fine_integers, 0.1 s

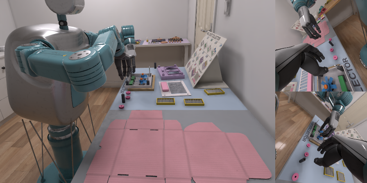R 393 -21 144, 3 1 -100, 28 96 2, 26, tips 15 26 124, 24 67 126, 6 67 125. L 401 142 122, 0 0 -100, -32 95 0, 29, tips 15 -25 125, 23 -69 126, 6 -69 126. Base. Camera 565 -866 418, -12 91 -39, 99 11 -6
39274,-2149,14374,4422,30826,197,2603,1543,2636,12433,2417,6748,12569,627,6730,12506,40114,14237,12239,-5106,30966,-19,2918,1461,-2461,12458,2349,-6904,12578,635,-6855,12558,0,0,0

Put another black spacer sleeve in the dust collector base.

39982,-7582,14774,4565,30866,97,2630,1543,2646,12433,2414,6753,12567,624,6736,12503,39272,8854,11039,-4157,31108,-20,2931,1478,-2449,12457,2347,-6911,12576,633,-6862,12554,-1,-8,0
